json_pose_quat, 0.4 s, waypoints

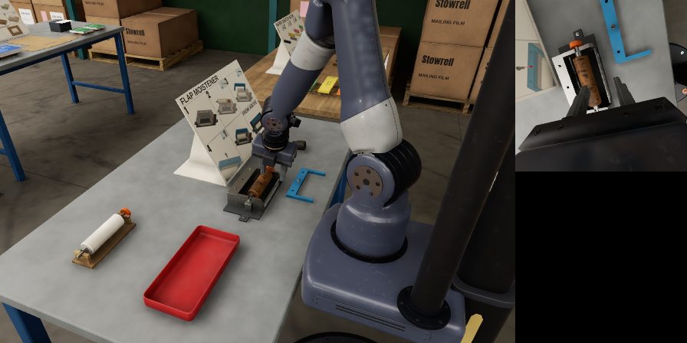R 349 -175 99, 12 -29 -95, -99 -1 -12, 47. Base. Camera 47 679 684, 32 -78 -54, -92 -38 1
{"arm": {"position": [0.349, -0.175, 0.099], "rotation": [0.062, 0.697, -0.700, 0.147], "gripper": 0.047}, "base": [0.000, 0.000, 0.000]}

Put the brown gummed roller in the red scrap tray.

{"arm": {"position": [0.386, -0.172, 0.085], "rotation": [0.076, 0.691, -0.696, 0.178]}}
